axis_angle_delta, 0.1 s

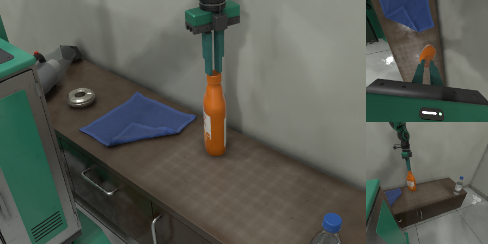R 482 606 266, 0 0 -100, 34 94 0, 17. Camera 1115 -143 797, -58 57 -58, 73 68 -6

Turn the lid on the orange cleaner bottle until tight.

position: 0.0 -0.1 -1.1; rotation: 0.83 -0.56 -0.01 0.1
